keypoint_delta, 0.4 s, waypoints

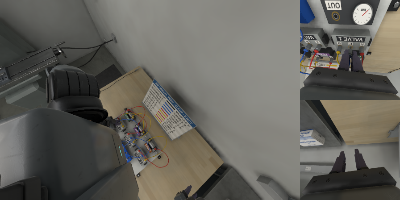R 233 749 -260, 63 73 26, -53 16 83, 31. L -251 878 145, 42 88 21, -45 0 89, 12. Base. Head 68 69. Camera 965, 0 93 36, 100 0 0

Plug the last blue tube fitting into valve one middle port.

R500500500 L500531500504500489494500510 B500500500 E500500
